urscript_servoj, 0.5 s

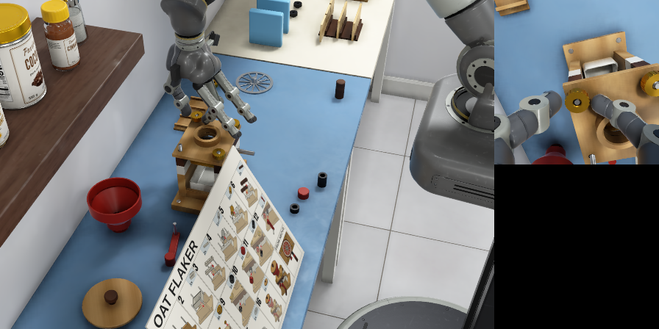R joints 14 44 24 93 -37 56 -167, 648 29 172, -1 0 -100, -98 18 1, 31, tips 0 -28 176, 30 125 157, 0 26 178, -30 125 157. Torso joints 907. Base. Camera 89 1090 1098, 28 -68 -67, -93 -38 -1
servoj([0.2527, 0.7653, 0.4142, 1.6280, -0.6387, 0.9841, -2.9113])
rq_move(204)
set_thumb([0.000, -0.028, 0.176])
set_index([0.030, 0.125, 0.157])
set_middle([0.000, 0.026, 0.178])
set_ring([-0.030, 0.125, 0.157])
set_torso([0.907])
set_base([0.000, 0.000, 0.0000])

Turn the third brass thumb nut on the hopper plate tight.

servoj([0.2521, 0.7650, 0.4134, 1.6281, -0.6375, 0.9835, -2.9077])
rq_move(245)
set_thumb([0.000, -0.012, 0.171])
set_index([0.030, 0.122, 0.160])
set_middle([0.000, 0.003, 0.171])
set_ring([-0.030, 0.122, 0.160])
